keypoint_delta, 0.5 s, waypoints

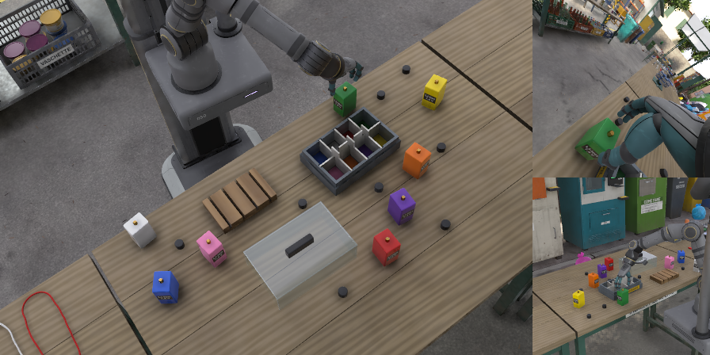R 81 1178 977, 0 100 0, 77 0 64, 61, tips 13 2 105, 20 76 105, 5 76 105. Base. Camera 1285, -9 85 51, 99 10 0

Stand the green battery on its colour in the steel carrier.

R504528502504500504497500498t500500500i500500500m500500500
